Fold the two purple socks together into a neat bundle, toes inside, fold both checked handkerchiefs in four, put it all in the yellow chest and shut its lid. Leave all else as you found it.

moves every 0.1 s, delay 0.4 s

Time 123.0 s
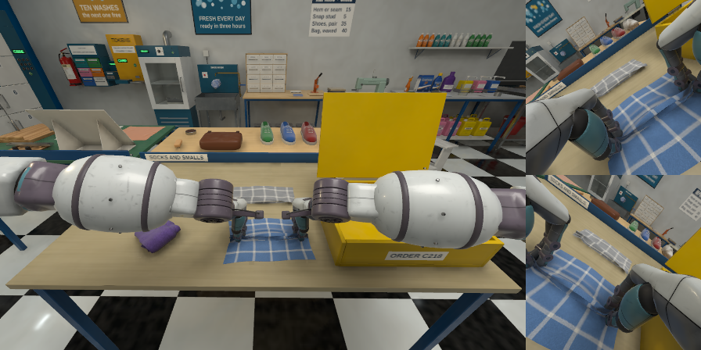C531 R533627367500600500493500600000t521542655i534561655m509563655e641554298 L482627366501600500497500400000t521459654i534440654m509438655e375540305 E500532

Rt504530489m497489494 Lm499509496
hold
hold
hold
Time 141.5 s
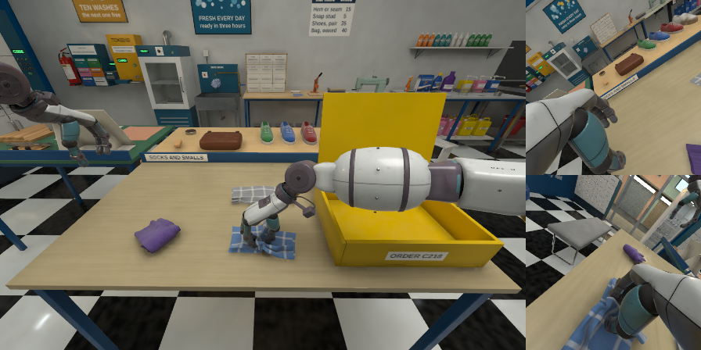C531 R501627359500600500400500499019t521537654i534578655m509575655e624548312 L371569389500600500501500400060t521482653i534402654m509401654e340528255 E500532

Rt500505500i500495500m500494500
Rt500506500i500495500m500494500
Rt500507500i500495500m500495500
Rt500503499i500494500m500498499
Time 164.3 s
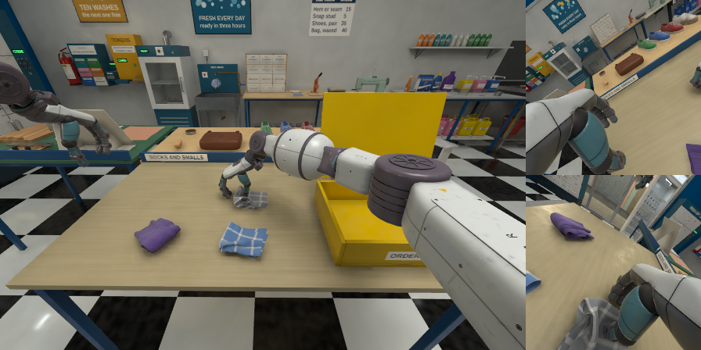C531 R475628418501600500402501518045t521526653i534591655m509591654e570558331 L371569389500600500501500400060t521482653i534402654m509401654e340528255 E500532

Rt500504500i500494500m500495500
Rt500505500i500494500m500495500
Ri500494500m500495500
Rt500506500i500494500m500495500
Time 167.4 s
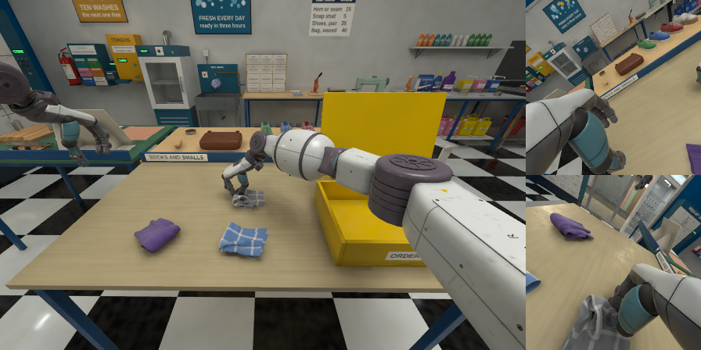C531 R475627418500600500402500518000t521542653i533559654m510560654e571558331 L371569389500600500501500400060t521482653i534402654m509401654e340528254 E500532

R518455494500512500500e531467495
R521455491500513500500e536465491
R522457485500513501500e538465489
R522460478499513501500e540464485
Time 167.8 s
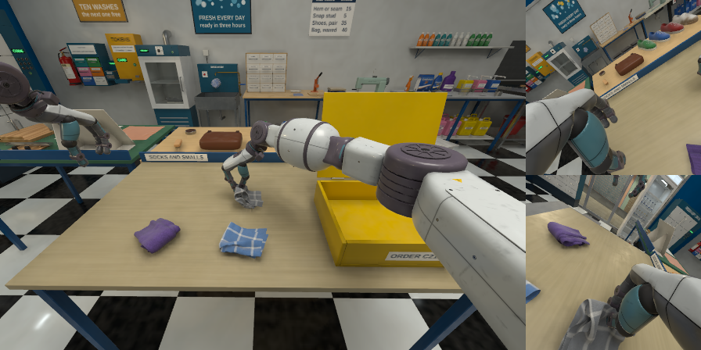C531 R477617418500600500402500521000t521543653i533559654m508559654e575551331 L371569389500600500501500400060t521482653i534402654m509401654e340528254 E500532

R522463472499513500500
R523466469500513500500
R523467468500513500500
R522468468499513500500e532466477
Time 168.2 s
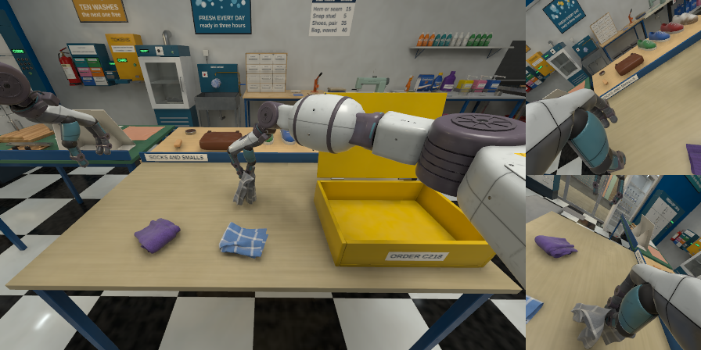C531 R485598414500600500408500538000t521543653i533559654m508559654e589537328 L371569389500600500501500400060t521482653i534402654m509401654e340528254 E500532

R520470470499513500500e527466477
R518472474499513500500
R515478478499513500500
R512484483499513500500
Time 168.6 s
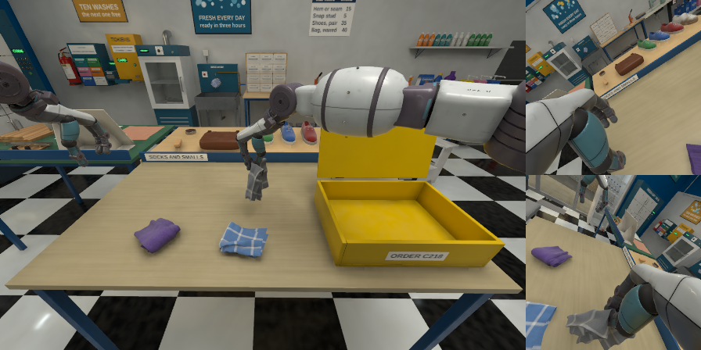C531 R494583402500600501417499555000t521543653i533559654m508559654e606522319 L371569389501600500501500400060t521482653i534402654m509401654e340528254 E500532

R507490490500510499500
R503495496
hold
R500501501499500500500
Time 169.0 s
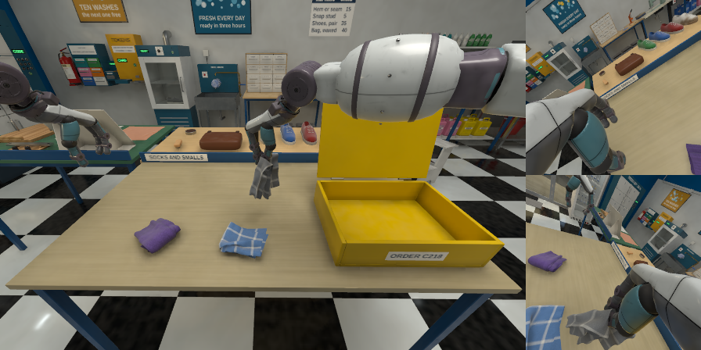C531 R502572391499600500429499570000t521543653i533559654m508559654e616510310 L371569389500600500501500400060t521482653i534402654m509401654e340528254 E500532

hold
hold
hold
hold
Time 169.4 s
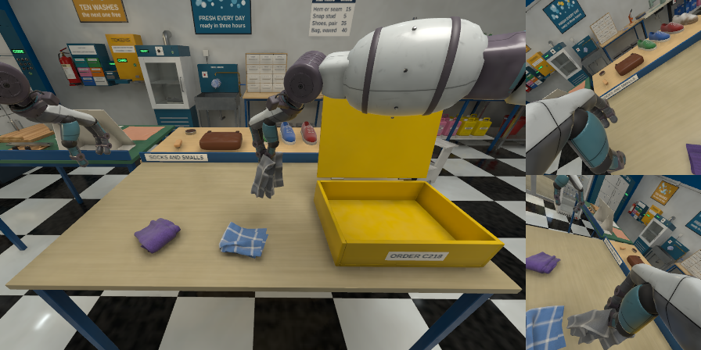C531 R504569388500600501435500576000t521543653i533559654m508559654e618506308 L371569389500600500501500400060t521482653i534402654m509401654e340528254 E500532

hold
hold
hold
hold
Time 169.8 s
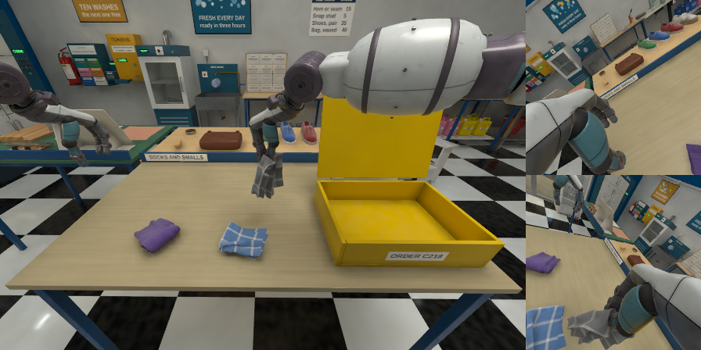C531 R504569388500600500436500576000t521543653i533559654m508559654e618506308 L371569389500600500501500400060t521482653i534402654m509401654e340528254 E500532

hold
hold
R511500495500503500500e509496492
R523499490500506500500e520495484
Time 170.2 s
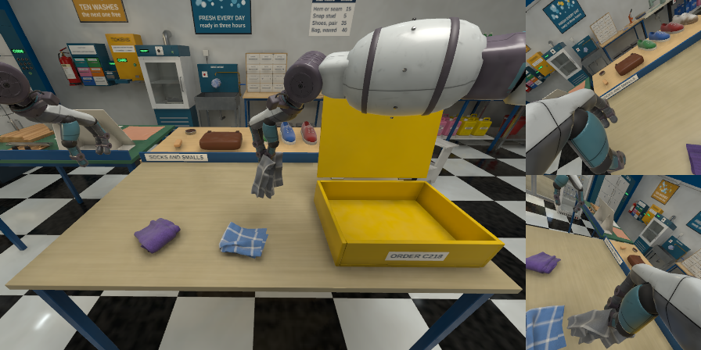C531 R504569388500600500435500576000t521543653i533559654m508559654e618506308 L371569389500600500501500400060t521482653i534402654m509401654e340528254 E500532

R536498485500507500500e529496477
R544497482500507500500e534499473
R550499480500508500500e538502468
R551499480500508500500e538505466
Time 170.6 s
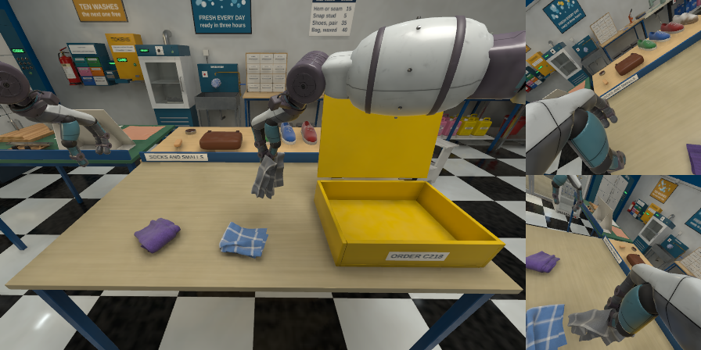C531 R507569386500600500438500578000t521543653i533559654m508559654e619505307 L371569389501600500501500400060t521482653i534402654m509401654e340528254 E500532

R551500480499507500500e538508464
R551499480499507500500
R552498479499508499500e536522465
R552498479499508499500
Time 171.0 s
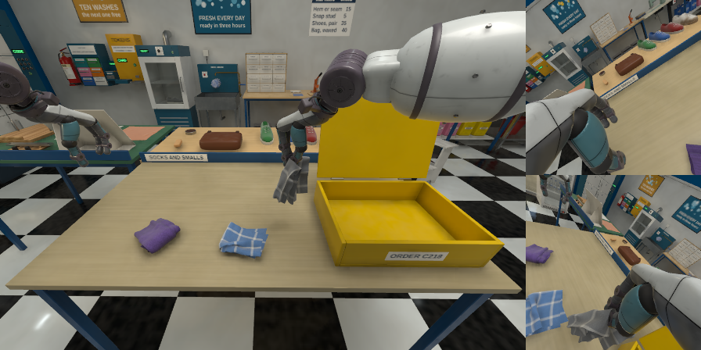C531 R525569379499600501447499585000t521543653i533559654m508559654e633505296 L371569389500600500501500400060t521482653i534402654m509401654e340528254 E500532

R553500481499507499500
R552499483499507500500
R553499485499507500500e526526463
R554499489500508499500e523525464
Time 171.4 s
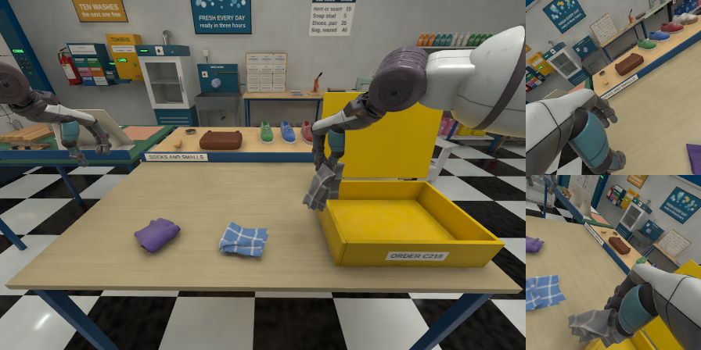C531 R546568370499600500456499590000t521543653i533559654m508559654e649511281 L371569389501600500501500400060t521482653i534402654m509401654e340528254 E500532

R555500494500508499500e519518465
R555500497499507499500e515513468
R555500498499507500500e512514471
R555500498499508499500e511514472
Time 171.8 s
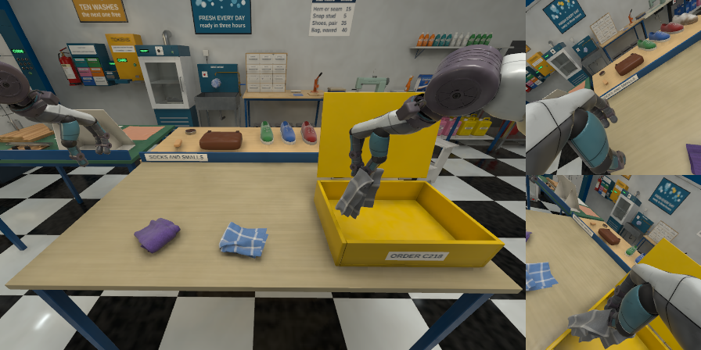C531 R568568364499600500466499594000t521543653i533559654m508559654e662521264 L371569389501600500501500400060t521482653i534402654m509401654e340528254 E500532

R556500498500508499500e510514472
R556500499500507499500e508513475
R556500499500507500500e507511475
R555500499500508500500e506513479
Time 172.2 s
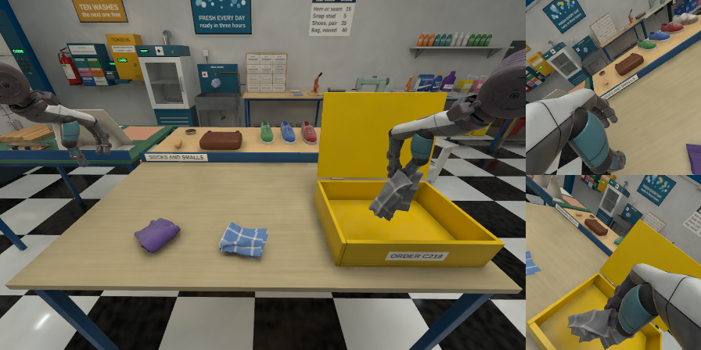C531 R592568362499600500476500597000t521543653i533559654m508559654e669528250 L371569389500600500501500400060t521482653i534402654m509401654e340528254 E500532

R554501498500508499500
R553506497500507499500
R546516494500507499500
R537531491500506500500
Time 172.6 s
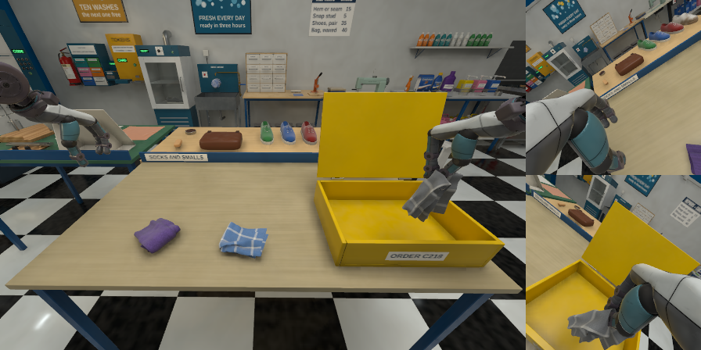C531 R615568362499600500487500599000t521543653i533559654m508559654e673534239 L371569389500600500501500400060t521482653i534402654m509401654e340528254 E500532

R521544488
R508550487
R501547488
R500540491
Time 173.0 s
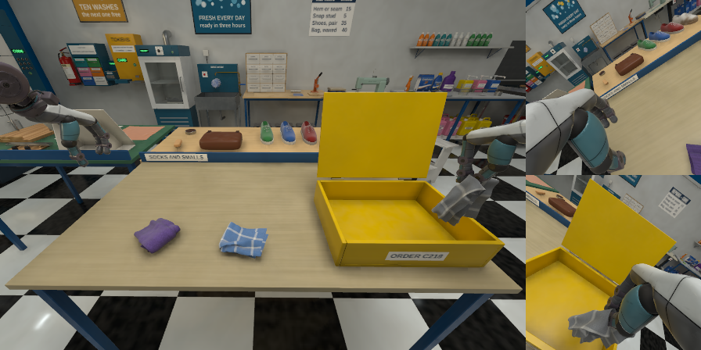C531 R635572360500600500497500600000t521543653i533559654m508559654e675539230 L371569389500600500501500400060t521482653i534402654m509401654e340528254 E500532

R499531503499500500500
R499526515497500500500
R499524524496500500500
R500524527497500500500
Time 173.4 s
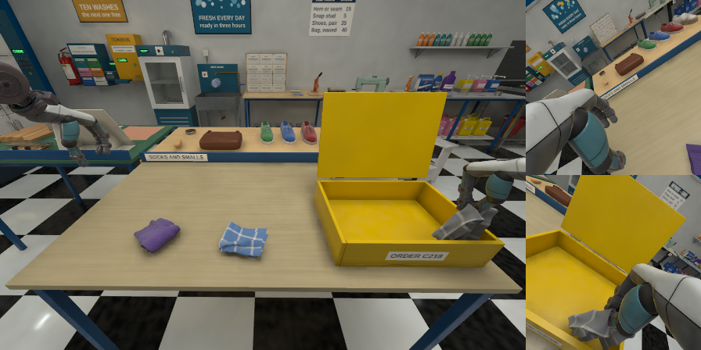C531 R639591355500600500498500600000t521543653i533559654m508559654e676545221 L371569389500600500501500400060t521482653i534402654m509401654e340528254 E500532

R500523527497500499500e496493532
R500523526497500499500e495493533
R499521527497500500500e494493534
R500522528497501500500e492495534
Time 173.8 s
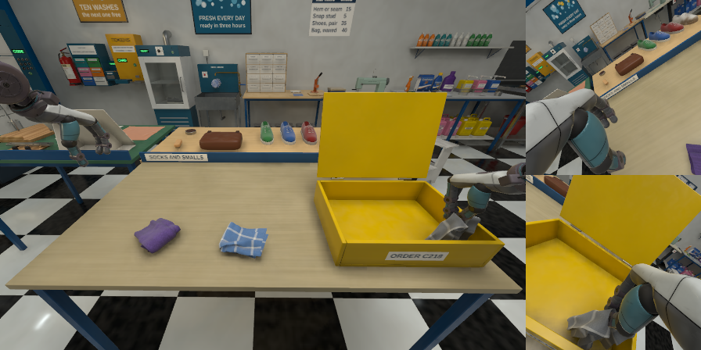C531 R639603361499600496498504600000t521543653i533559654m508559654e675544227 L371569389500600500501500400060t521482653i534402654m509401654e340528254 E500532

R500520529497501500500e490495535
R500520529497500499500
R499517527498500499500
R499515524498500499500
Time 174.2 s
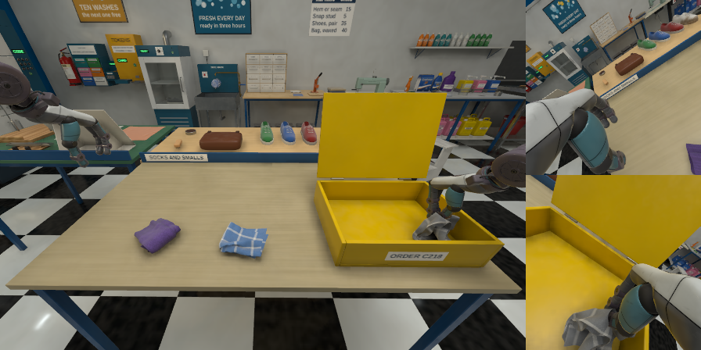C531 R639612372499600491498509600000t521543653i533559654m508559654e673541241 L371569389500600500501500400060t521482653i534402654m509401654e340528254 E500532

R500511519497500500500
R500507514497500500500m499491495
R500504508t502515495i499499499m500499497
Rt501501499i501512501m501513500
